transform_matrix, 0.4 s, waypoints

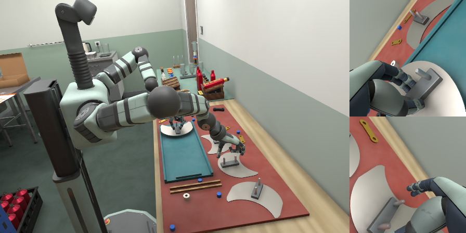R 562 -252 870, -1 0 -100, 99 -12 -1, 81, tips 13 -9 103, 20 89 104, 5 89 105, -8 34 56. L 437 93 859, -1 0 -100, -98 18 1, 20, tips 13 -22 105, 20 -55 106, 5 -54 106, -8 -36 47. Base. Camera 181 -954 1434, 21 88 -43, 96 -28 -10
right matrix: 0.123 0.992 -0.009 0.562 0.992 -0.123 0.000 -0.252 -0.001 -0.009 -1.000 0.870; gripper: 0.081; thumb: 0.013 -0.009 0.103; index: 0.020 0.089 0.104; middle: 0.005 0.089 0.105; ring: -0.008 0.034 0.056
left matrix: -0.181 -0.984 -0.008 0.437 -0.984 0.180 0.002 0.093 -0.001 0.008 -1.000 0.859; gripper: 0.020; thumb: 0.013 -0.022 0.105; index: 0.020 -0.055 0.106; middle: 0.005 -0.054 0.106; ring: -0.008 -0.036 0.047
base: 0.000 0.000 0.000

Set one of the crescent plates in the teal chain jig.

right matrix: 0.123 0.992 -0.008 0.562 0.992 -0.123 0.000 -0.252 -0.001 -0.008 -1.000 0.870; thumb: 0.013 -0.010 0.103; ring: -0.008 0.033 0.056
left matrix: -0.180 -0.984 -0.008 0.437 -0.984 0.180 0.003 0.092 -0.001 0.008 -1.000 0.861; gripper: 0.001; thumb: 0.013 -0.034 0.101; index: 0.019 -0.048 0.104; middle: 0.005 -0.047 0.103; ring: -0.008 -0.035 0.047
base: -0.001 0.000 0.000
